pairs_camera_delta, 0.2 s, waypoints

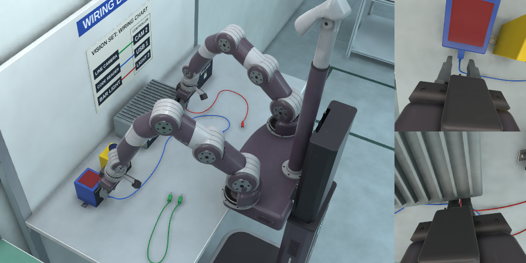R -61 -114 2139, -18 63 76, 49 -61 62, 11. L -326 216 1761, -30 56 77, 48 -61 63, 38. Base. Camera 2312, 2 -70 -71

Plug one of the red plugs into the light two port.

R: position x=+2 y=+1 z=-1 rotation rx=-0.4 ry=+0.1 rz=-0.1 grip=+15 | L: position x=+0 y=+0 z=+0 rotation rx=+0.0 ry=-0.1 rz=+0.0 | base forward=+0 left=+0 turn_left=+0.0
